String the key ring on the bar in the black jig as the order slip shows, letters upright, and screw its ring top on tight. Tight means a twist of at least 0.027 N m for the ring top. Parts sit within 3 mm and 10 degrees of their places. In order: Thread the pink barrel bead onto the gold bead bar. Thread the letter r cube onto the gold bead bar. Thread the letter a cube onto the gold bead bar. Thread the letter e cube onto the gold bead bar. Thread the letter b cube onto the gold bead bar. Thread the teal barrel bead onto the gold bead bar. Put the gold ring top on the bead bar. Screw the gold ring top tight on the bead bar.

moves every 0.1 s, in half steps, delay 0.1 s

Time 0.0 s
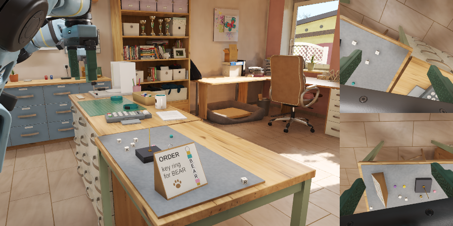C514 R441517420500600501436499576110e440484346 L408530518501600500435500576110e334498531

hold
B505500500
B518500500
B534500500
B545500500
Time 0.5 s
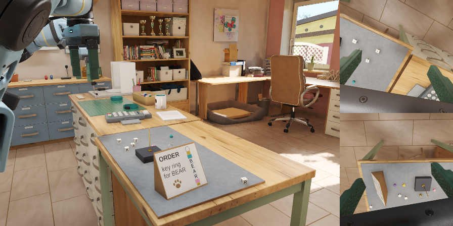C514 R444516422501600501436499576110e442484348 L410529520501600501435500576110e337498532

B548500500
B542500500
B528500500
B511500500
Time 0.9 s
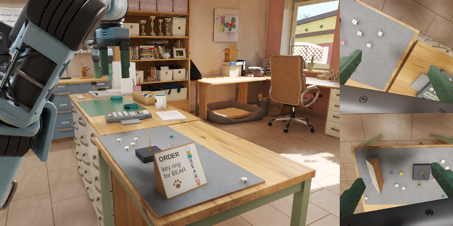C514 R460517436500600501436499576110e457484360 L426531534501600500435500576110e351498545

hold
hold
hold
hold
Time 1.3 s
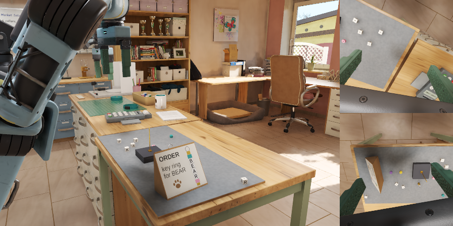C514 R460516436500600501436499576110e459484362 L426530533501600500435500576110e353498546

hold
hold
hold
hold
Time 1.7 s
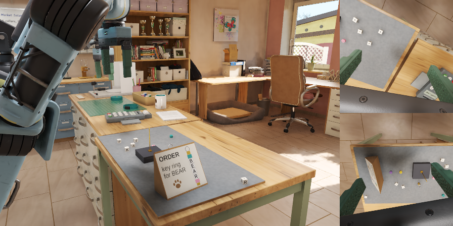C514 R460517436500600501436499576110e459484362 L426530534501600500435500576110e353498547

hold
hold
hold
R498500499502500501500
R496500498505502504500
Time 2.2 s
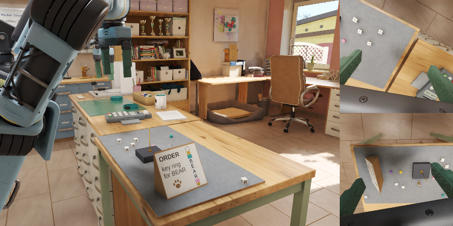C514 R460517436500600501436499576110e459484362 L426530534501600500435500576110e353498547

R494500499506504505500e494500488
R494498499507504508500
R492498498509504509500e492500485
R491498500511506510500e490502480
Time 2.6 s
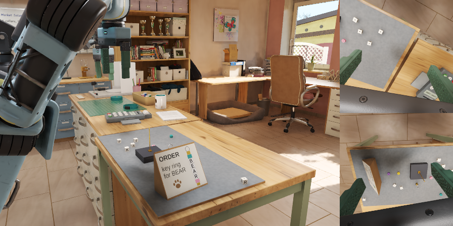C514 R459516436496600505437494578110e458484360 L426530534501600500435500576110e353498547

R489496499514508513500e489504477
R487494500516508517500e489506472
R485492499518510518500e488508470
R484490501520510518500e490510466
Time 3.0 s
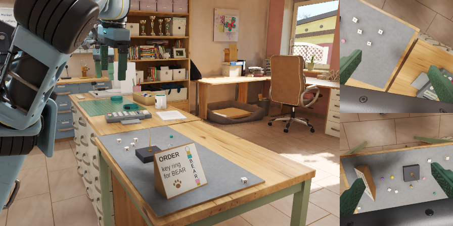C514 R457516436487598516443480579110e456485355 L426530534501600500435500576110e353498547

R483486503524512520500e489512464
R484482506525514523500e487514463
R484480506525514526500e488518461
R484474506529514527500e487522458
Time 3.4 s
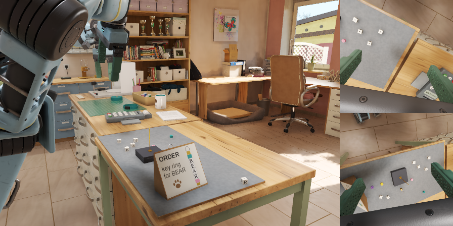C514 R453512437473589536457456578110e453489345 L426530534501600500435500576110e353498547

R487466505533516529500e486526455
R490462506535518533500e488528456
R493456505536518535500e488532456
R496450505537518538500e489536457
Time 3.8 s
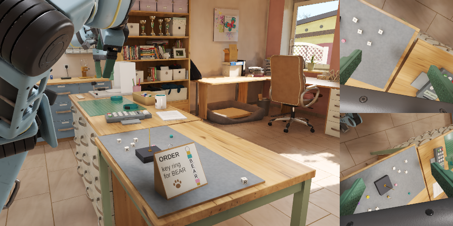C514 R450505438460570560479430568110e450495336 L426530534501600500435500576110e353498547

R501444503538520541500e491540458
R509440500539520543500e494542462
R516436494540520546500e496548462
R524434492539520548500e499550466
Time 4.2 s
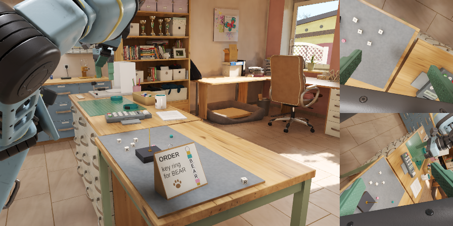C514 R451492438454535582513412545110e449504327 L426530534501600500435500576110e353498547

R533434487537518551500e501552470
R541436484538518556500e504554473
R550442480537516558500e507556477
R557452479533514560500e511558481
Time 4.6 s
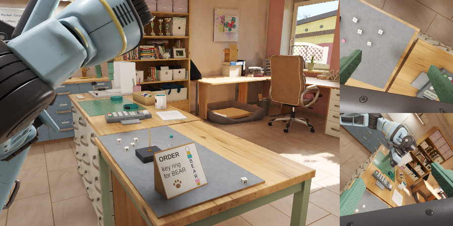C514 R458480435459498591548414519110e449512322 L426530534501600500435500576110e353498547

R564462482529512565500e517558488
R570474487525510568500e520556494
R572488493522508570500
R571504501517504570500
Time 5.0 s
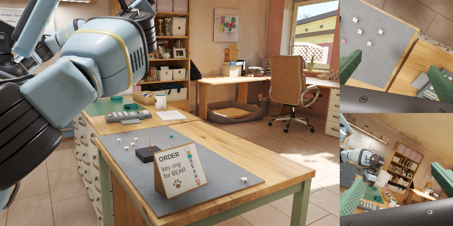C514 R474471431481458589587451496110e453527319 L426530534501600500435500576110e353498547

R567520512510500571500
R562536528503496572500e534548516
R554548544497492572500e542546524
R548556561492486576500e552540536
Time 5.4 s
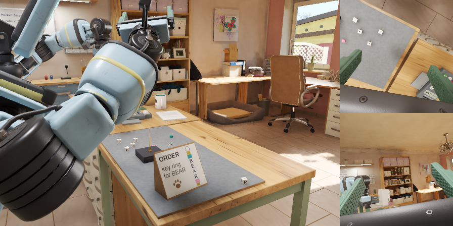C514 R487475433503449586600496495110e458535321 L426530534501600500435500576110e353498547

R550554575489482579500e563538554
R551544584490482577500e568530570 Le498498499
R549530588492482572500e567520577
R544520592494484573500e566510589
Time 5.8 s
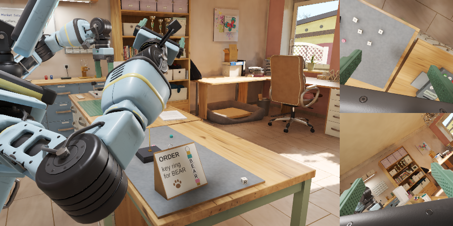C514 R498487451518463591583555506110e474544337 L427531534501600500435500576110e353498546

R533520598492486567500e560506593
R521522599489488564500e551496598
R508522604488490561500e544488599
R496520605488494558500e536484600
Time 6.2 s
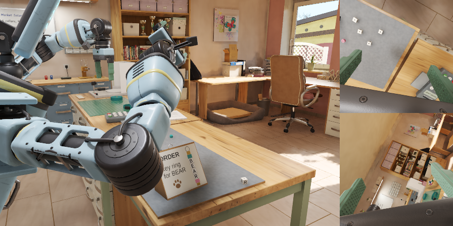C514 R504492473522480595545589509110e485543358 L427530534501600500435500576110e353497546

R487526605482496556500e529478605
R485530601477502553500e520468601
R489548592469508547500
R498566572460514536500
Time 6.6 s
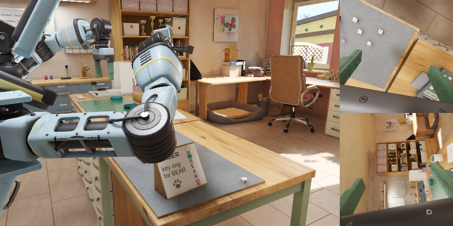C514 R501498496524504597505600494110e490537380 L426530534501600500435500576110e353498546

R505578549454516527500
R509582527451514519500e497482561
R507584512448512515500e497490556
R503584504447510512500e495488551
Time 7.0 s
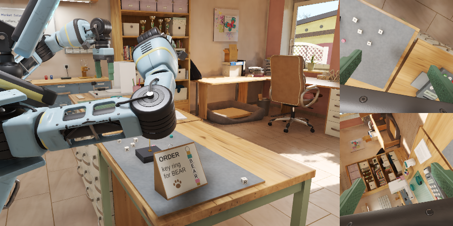C514 R502513505529537588486593466110e490533391 L426530534501600500435500576110e353498546

R495578497447508512500e492482549 Le500498500
R486576493446506512500
R476576495442504514500
R465572503444504515500e476464568
